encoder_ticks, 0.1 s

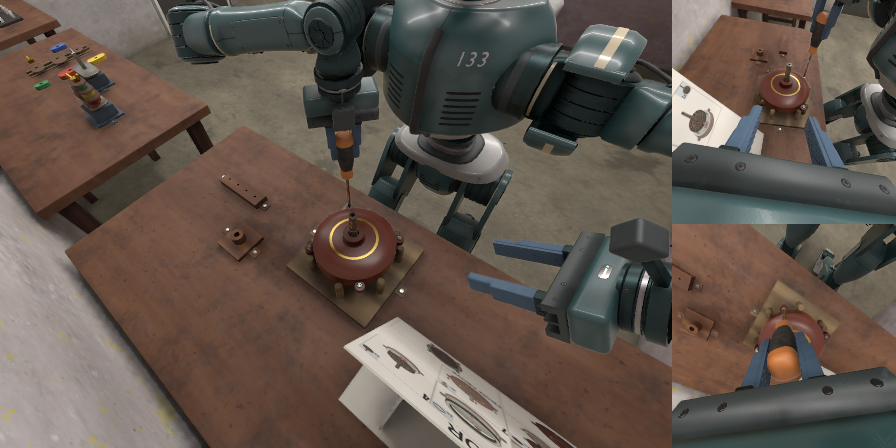R joints 103 28 -74 125 -68 101 -125, 288 -63 241, 0 1 -100, -71 70 1, 29. L joints 105 83 -93 112 -33 73 -70, 368 235 273, -1 -84 -54, -100 6 -7, 54. Torso joints 380. Base. Camera 604 220 623, -39 -41 -82, -64 77 -8
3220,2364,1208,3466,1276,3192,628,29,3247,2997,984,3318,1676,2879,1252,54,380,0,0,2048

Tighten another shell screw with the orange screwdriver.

3262,2376,1157,3471,1286,3150,916,0,3248,2995,986,3316,1676,2880,1255,54,378,0,0,2048
